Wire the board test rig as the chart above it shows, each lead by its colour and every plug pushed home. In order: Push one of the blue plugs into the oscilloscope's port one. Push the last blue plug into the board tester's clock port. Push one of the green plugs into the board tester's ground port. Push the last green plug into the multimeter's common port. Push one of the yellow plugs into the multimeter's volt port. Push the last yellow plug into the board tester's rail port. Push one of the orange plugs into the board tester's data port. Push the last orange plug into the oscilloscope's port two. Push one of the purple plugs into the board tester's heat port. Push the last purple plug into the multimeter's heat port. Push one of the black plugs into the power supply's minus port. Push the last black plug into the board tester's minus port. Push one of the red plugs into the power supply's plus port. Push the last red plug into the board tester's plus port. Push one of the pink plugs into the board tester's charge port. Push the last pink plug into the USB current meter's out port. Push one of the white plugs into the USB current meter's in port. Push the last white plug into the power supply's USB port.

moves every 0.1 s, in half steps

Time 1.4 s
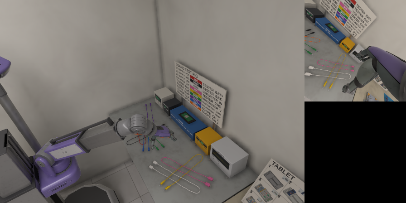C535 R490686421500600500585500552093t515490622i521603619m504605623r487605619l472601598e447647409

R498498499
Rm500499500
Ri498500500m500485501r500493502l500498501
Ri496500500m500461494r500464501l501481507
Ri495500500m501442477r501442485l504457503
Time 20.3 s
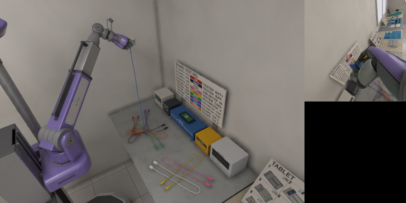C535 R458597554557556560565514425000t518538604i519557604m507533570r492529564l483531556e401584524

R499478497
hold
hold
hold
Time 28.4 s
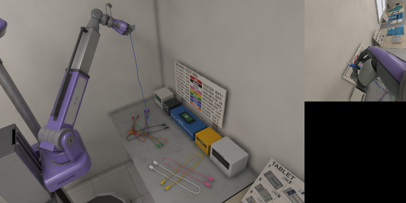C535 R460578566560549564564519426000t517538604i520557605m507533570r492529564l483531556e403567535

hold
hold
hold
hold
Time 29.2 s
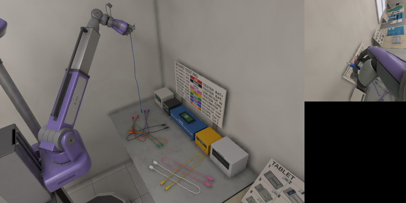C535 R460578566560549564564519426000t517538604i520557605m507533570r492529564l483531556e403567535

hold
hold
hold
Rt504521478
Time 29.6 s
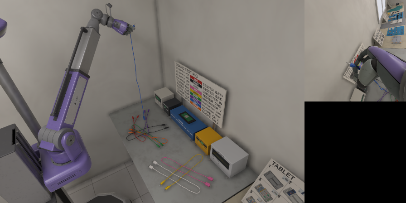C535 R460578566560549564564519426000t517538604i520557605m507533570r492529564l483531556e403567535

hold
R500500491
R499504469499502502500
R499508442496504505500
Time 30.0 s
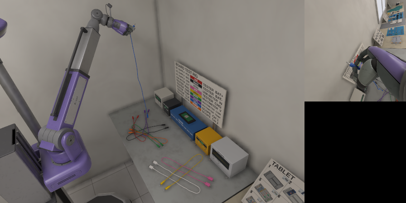C535 R460579565560549564564519425000t518538604i520557604m507533570r492529564l483531556e403567534

R499512415495506506500
R498516397492508507500
R497520381492508507500
R496520369490510506500
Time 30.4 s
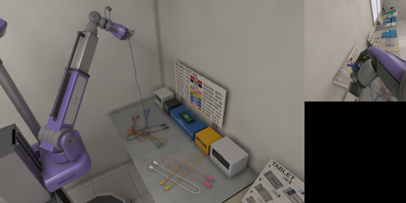C535 R460582546560554559560518422000t518538604i520557604m507533570r492529564l483531556e403569520

R496522365488512507500
R497522363488512507500
R499524364487512509500
R499524364488512507500
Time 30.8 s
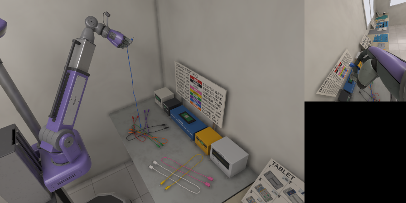C535 R459587520561561551554515417000t518538604i520557604m507533570r492529564l483531556e402573501

R497524363487514509500
R499520391488512506500
R500510440
R502502481
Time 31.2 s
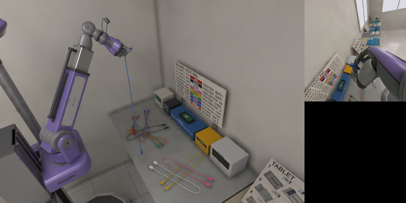C535 R458591500562566543548511413000t518538604i520557604m507533570r492529564l483531556e402576488

hold
R501500498
hold
hold
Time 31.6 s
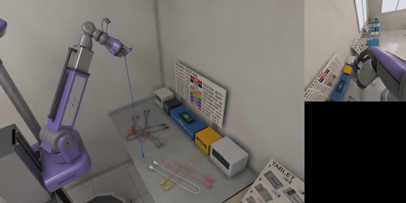C535 R458591500562566542547511413000t518538604i520557604m507533570r492529564l483531556e402576488

hold
R502500496
hold
hold
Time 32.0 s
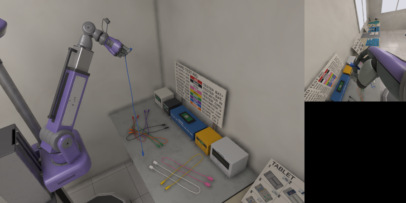C535 R459591500562566542547511413000t518538604i520557604m507533570r492529564l483531556e403576488

hold
hold
hold
hold
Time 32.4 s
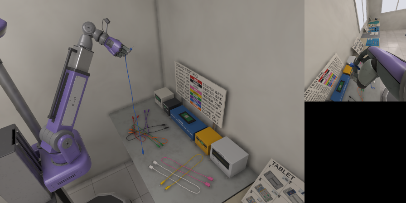C535 R459591500562566542547511413000t518538604i520557604m507533570r492529564l483531556e403576488

hold
hold
hold
hold
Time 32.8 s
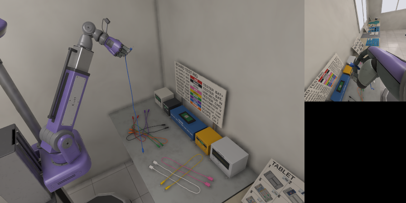C535 R459591500562566542547511413000t518538604i520557604m507533570r492529564l483531556e403576488

hold
hold
hold
hold
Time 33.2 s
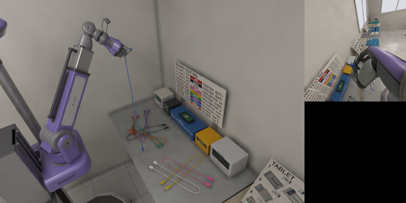C535 R459591500562566542547511413000t518538604i520557604m507533570r492529564l483531556e403576488

hold
hold
hold
hold
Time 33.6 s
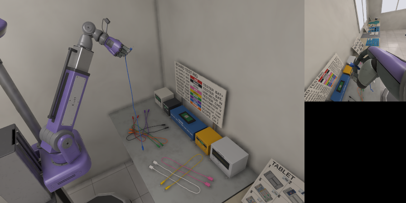C535 R459591500562566542547511413000t518538604i520557604m507533570r492529564l483531556e403576488

hold
hold
hold
hold
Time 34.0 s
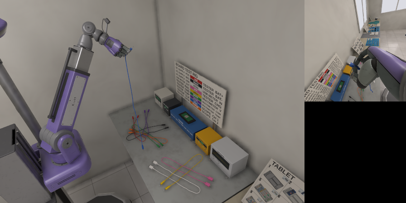C535 R459591500562566542547511413000t518538604i520557604m507533570r492529564l483531556e403576488

Ri503484490
hold
hold
hold
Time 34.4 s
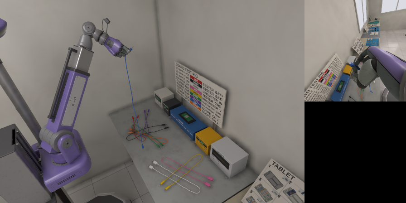C535 R459591500562566542547511413000t518538604i519557604m507533570r492529564l483531556e403576488

hold
hold
hold
hold
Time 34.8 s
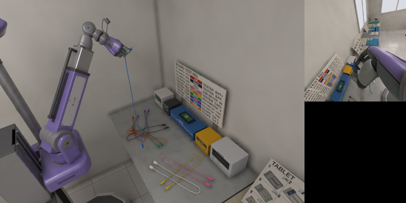C535 R459591500562566542547511413000t518538604i519557604m507533570r492529564l483531556e403576488

hold
hold
hold
hold
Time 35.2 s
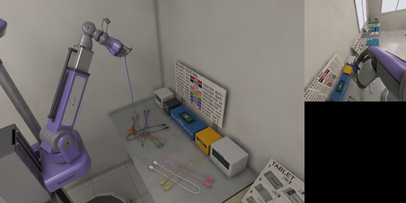C535 R459591500562566542547511413000t518538604i519557604m507533570r492529564l483531556e403576488

hold
hold
hold
hold
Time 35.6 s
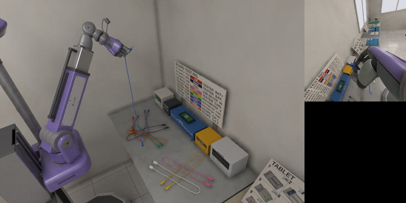C535 R459591500562566542547511413000t518538604i519557604m507533570r492529564l483531556e403576488

hold
hold
hold
hold
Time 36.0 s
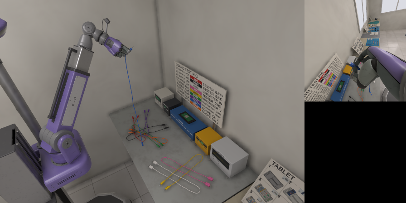C535 R459591500562566542547511413000t518538604i519557604m507533570r492529564l483531556e403576488

hold
hold
hold
hold
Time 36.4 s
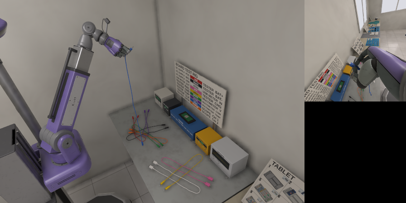C535 R459591500562566542547511413000t518538604i519557604m507533570r492529564l483531556e403576488

hold
hold
hold
hold
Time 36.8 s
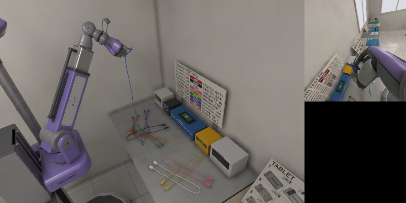C535 R459591500562566542547511413000t518538604i519557604m507533570r492529564l483531556e403576488

hold
hold
hold
hold
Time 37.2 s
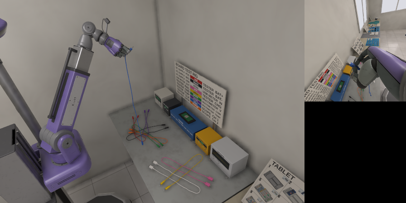C535 R459591500562566542547511413000t518538604i519557604m507533570r492529564l483531556e403576488

hold
hold
hold
hold
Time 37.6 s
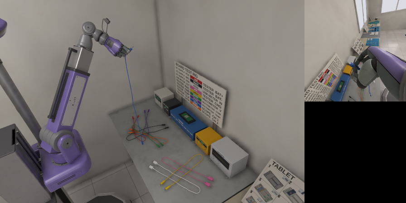C535 R459591500562566542547511413000t518538604i519557604m507533570r492529564l483531556e403576488

hold
hold
hold
hold
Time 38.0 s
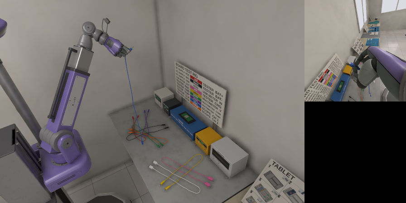C535 R459591500562566542547511413000t518538604i519557604m507533570r492529564l483531556e403576488

hold
hold
hold
R508512479497502501500
R515526459494504504500
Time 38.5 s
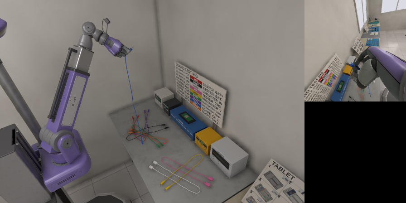C535 R459592499562567541547511412000t518538604i519557604m507533570r492529564l483531556e403577488

R527542435491506505500
R530554423488508506500
R528576423487508509500
R527598429487508514500
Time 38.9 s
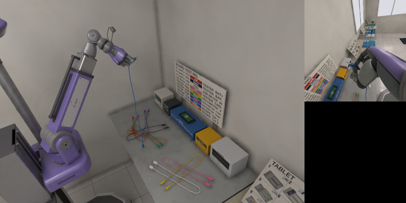C535 R464603486561572534543506410000t518538604i519557604m507533570r492529564l483531556e408586479

R542606440487506514500t502521477i503484491
R561606447485506513500
R574604451486506511500
R580602454486504511500
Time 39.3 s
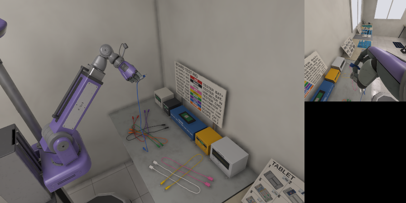C535 R474624475555579525539502408000t517538604i519557605m507533570r492529564l483531556e418601474

R582600455488504512500
R582600455488504512500
R581600457490504511500
R579602460490502511500
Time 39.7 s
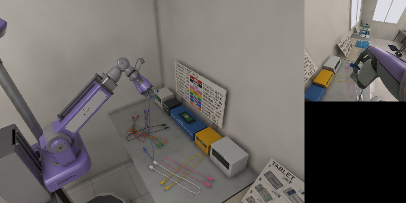C535 R490644466549585518537498407000t517538604i520557605m507533570r492529564l483531556e433616470

R579606465491498509500
R576610470492496507500
R573612473495496506500
R572612475495496506500
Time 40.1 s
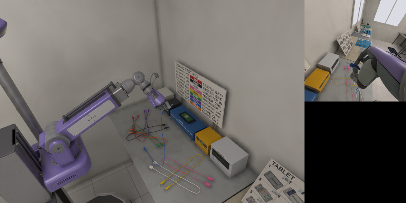C535 R504666460544589514539495408000t517538604i520557605m507533570r492529564l483531556e447632467

R571612476497496507500
R573612477497494507500
R574612475497494507500
R574612475497494507500
